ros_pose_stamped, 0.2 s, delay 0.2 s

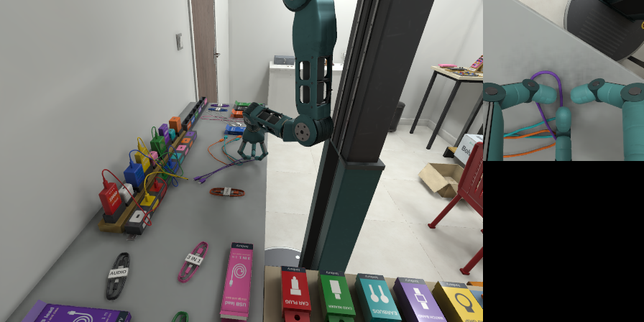R 190 -212 16, -1 0 -100, 6 100 0, 19, tips 0 -18 137, 16 9 137, -15 9 136. Base. Camera 210 721 580, 3 -85 -53, -100 -4 1
pose: {position: {x: 0.1899, y: -0.2115, z: 0.0156}, orientation: {x: -0.033, y: -0.999, z: -0.002, w: 0.004}}
gripper: {position: 0.0192}
thumb: {thumb_x: 0.0000, thumb_y: -0.0178, thumb_z: 0.1366}
index: {index_x: 0.0156, index_y: 0.0090, index_z: 0.1367}
middle: {middle_x: -0.0155, middle_y: 0.0089, middle_z: 0.1363}
base: {forward: 0.0000, left: 0.0000, turn_left: 0.000}

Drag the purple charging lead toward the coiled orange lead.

pose: {position: {x: 0.1901, y: -0.2143, z: -0.0027}, orientation: {x: -0.030, y: -1.000, z: -0.001, w: 0.003}}
gripper: {position: 0.0190}
thumb: {thumb_x: 0.0000, thumb_y: -0.0179, thumb_z: 0.1366}
index: {index_x: 0.0150, index_y: 0.0085, index_z: 0.1364}
middle: {middle_x: -0.0155, middle_y: 0.0094, middle_z: 0.1364}
base: {forward: -0.0001, left: 0.0000, turn_left: 0.000}
